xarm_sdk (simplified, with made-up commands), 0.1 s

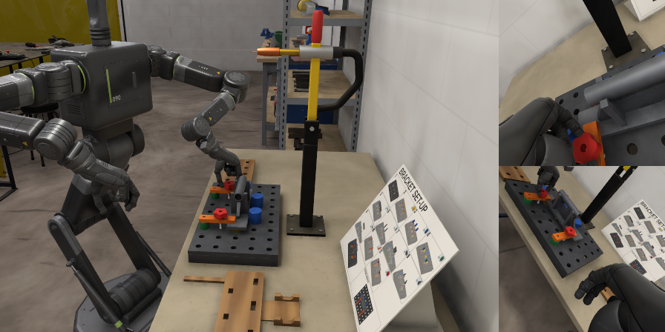R 377 -382 171, 0 0 -100, 64 77 0, 42, tips 15 18 124, 24 75 125, 6 75 125, -10 40 66, -22 39 59. L 425 78 57, 0 0 -100, -76 -65 0, 18, tips 16 -24 124, 14 -69 125, 6 -44 70, -10 -40 62, -21 -40 56. Base. Camera 1112 -1037 670, -44 81 -39, 88 48 0
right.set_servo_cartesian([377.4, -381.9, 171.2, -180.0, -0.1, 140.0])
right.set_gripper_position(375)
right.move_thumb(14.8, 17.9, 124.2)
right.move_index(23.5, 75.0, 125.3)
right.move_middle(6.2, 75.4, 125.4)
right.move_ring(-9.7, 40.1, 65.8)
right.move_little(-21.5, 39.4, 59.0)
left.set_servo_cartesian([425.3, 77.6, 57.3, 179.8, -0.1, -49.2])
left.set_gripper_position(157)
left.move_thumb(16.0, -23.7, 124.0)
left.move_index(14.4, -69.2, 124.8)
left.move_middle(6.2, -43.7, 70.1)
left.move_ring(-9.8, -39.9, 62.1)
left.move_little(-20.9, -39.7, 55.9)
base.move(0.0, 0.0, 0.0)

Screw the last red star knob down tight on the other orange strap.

right.set_servo_cartesian([377.3, -381.5, 171.4, -180.0, -0.1, 140.0])
right.move_thumb(14.8, 18.0, 124.2)
right.move_middle(6.2, 75.0, 125.3)
right.move_ring(-9.7, 40.1, 65.9)
right.move_little(-21.4, 39.4, 59.1)
left.set_servo_cartesian([425.4, 77.9, 57.8, 179.8, -0.1, -64.9])
left.set_gripper_position(28)
left.move_thumb(17.0, -48.5, 116.6)
left.move_index(18.2, -46.1, 117.6)
left.move_middle(6.2, -43.7, 67.2)
left.move_ring(-9.8, -39.9, 59.1)
left.move_little(-20.5, -40.2, 54.8)
base.move(0.1, -0.1, 0.0)
